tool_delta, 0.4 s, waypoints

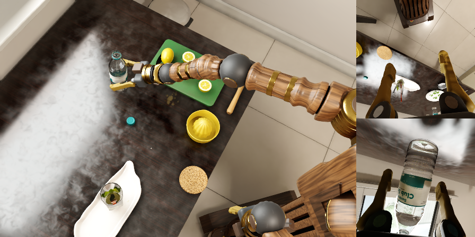R -108 1143 691, -85 48 22, -25 0 -97, 100. L 261 957 119, 0 100 0, 28 0 -96, 100. Camera 1222, 9 91 41, 100 -10 0

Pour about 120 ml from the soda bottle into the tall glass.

R500500503500500500460 L500500500
